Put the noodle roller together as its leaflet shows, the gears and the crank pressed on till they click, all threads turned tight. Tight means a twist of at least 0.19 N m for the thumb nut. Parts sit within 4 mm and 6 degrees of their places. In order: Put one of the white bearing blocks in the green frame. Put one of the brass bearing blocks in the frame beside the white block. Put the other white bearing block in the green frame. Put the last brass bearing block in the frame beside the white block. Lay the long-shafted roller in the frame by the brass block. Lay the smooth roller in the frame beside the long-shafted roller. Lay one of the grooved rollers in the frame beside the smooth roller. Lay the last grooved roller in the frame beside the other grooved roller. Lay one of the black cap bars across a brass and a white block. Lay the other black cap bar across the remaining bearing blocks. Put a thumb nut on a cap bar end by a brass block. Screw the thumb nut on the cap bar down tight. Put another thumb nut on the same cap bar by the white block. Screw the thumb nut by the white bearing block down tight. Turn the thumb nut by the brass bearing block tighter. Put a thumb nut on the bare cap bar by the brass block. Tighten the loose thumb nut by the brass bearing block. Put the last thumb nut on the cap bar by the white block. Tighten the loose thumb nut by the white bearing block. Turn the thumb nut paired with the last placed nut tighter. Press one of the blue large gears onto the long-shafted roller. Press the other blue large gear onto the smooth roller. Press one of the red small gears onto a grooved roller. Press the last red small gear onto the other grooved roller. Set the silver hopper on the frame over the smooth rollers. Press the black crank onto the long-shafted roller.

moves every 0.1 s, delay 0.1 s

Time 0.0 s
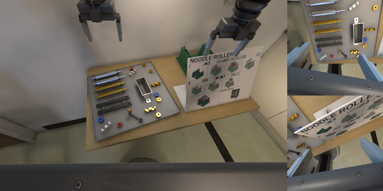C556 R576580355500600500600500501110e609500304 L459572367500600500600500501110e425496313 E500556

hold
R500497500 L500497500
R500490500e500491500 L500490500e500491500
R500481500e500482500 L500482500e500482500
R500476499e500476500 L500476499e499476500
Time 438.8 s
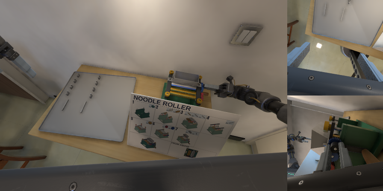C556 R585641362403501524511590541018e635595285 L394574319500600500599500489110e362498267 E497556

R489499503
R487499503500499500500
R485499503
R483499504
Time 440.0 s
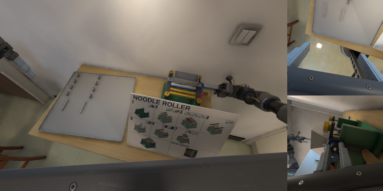C556 R585641362403501524511590541018e635594286 L394574319500600500599500489110e361498267 E497556

R502499499500500501500 L499501501
R503499499 L501500501
R504499499
L501499501
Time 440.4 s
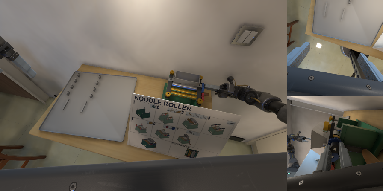C556 R586641361403501524511591541018e636595285 L394574319500600500599500489110e362498267 E497556

R502499499
hold
hold
R501500499500500500500 B500500500
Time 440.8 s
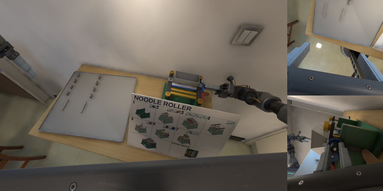C556 R586641361403501524511591541018e636595285 L394574320500600500599500489110e363498267 E497556

hold
hold
L500500499
R501500499500500500514
hold
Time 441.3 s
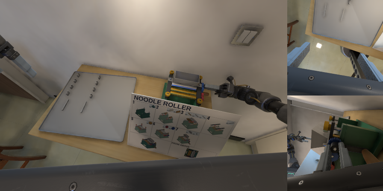C556 R586641362403501524511590541018e636595285 L394574320500600500599500489110e362498267 E497556

hold
hold
hold
hold
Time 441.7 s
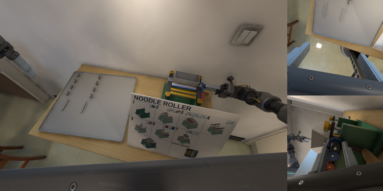C556 R586641361403501524511590541032e636595285 L394574320500600500599500489110e362498267 E497556

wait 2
R509499498
R518498495500500500507
R525494491
R524491487500500500514
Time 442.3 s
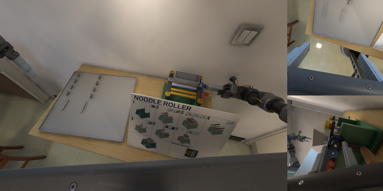C556 R591640360403501524511591541032e636594285 L394574320500600500599500489110e362498267 E497556

R517488487
R508485488500500500518
R503479486
R504472481500500501517
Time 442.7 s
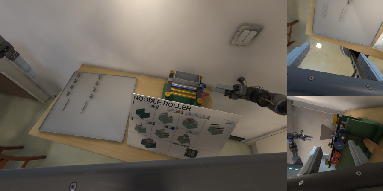C556 R597635355403501524511591541064e641590280 L394574320500600500599500489110e362498267 E497556

R506466476
R506464475500500500503
R505470479
R503479486
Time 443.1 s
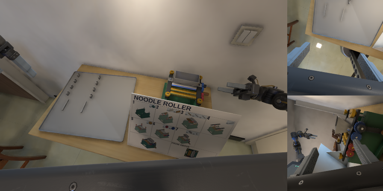C556 R599622346403501525511591541080e649582268 L394574320500600500599500489110e362498267 E497556

R502490493
R501496498
hold
hold
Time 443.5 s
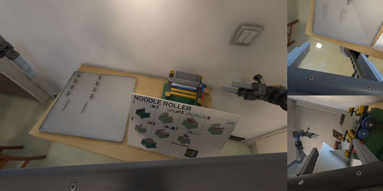C556 R600618344403501525511591541080e652577263 L394574320500600500599500489110e362498267 E497556

hold
hold
hold
hold
hold
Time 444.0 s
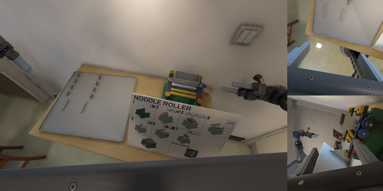C556 R600618344403501525511591541080e652577263 L394574320500600500599500489110e362498267 E497556

hold
hold
hold
hold
